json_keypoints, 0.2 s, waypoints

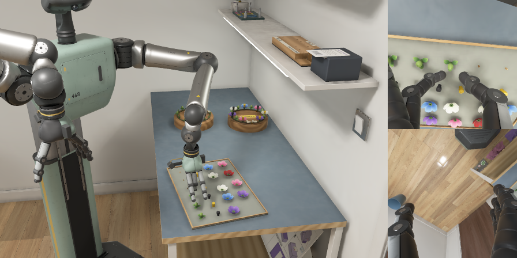R 421 -327 393, 0 0 -100, 0 100 0, 126, tips 0 -75 145, 23 74 147, 0 74 147, -23 74 147. L 474 178 62, 0 0 -100, -81 58 1, 20, tips 0 20 145, 23 -101 131, 0 -18 146, -23 -102 129. Base. Camera 1249 -820 944, -54 71 -45, 80 60 -1
{"right": {"points": [421.1, -326.7, 512.6, 420.9, -399.6, 392.6, 420.9, -253.5, 392.7], "thumb": [0.0, -75.3, 145.1], "index": [23.0, 73.6, 146.7], "middle": [0.0, 73.6, 146.7], "ring": [-23.0, 73.6, 146.7]}, "left": {"points": [474.4, 177.6, 182.1, 457.7, 189.9, 62.2, 490.5, 166.4, 62.0], "thumb": [0.0, 19.9, 144.7], "index": [23.0, -100.7, 130.9], "middle": [0.0, -18.2, 146.2], "ring": [-23.0, -102.4, 129.3]}, "base": [0.0, 0.0, 0.000]}

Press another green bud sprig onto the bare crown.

{"right": {"points": [421.0, -326.0, 512.9, 420.8, -398.9, 392.8, 420.7, -252.8, 392.9]}, "left": {"points": [479.0, 173.1, 174.6, 462.9, 185.1, 54.6, 495.4, 161.5, 54.6], "thumb": [0.0, 19.7, 144.9], "index": [23.0, -103.3, 128.5], "middle": [0.0, -18.4, 146.1], "ring": [-23.0, -102.5, 129.2]}, "base": [0.6, 0.5, 0.000]}
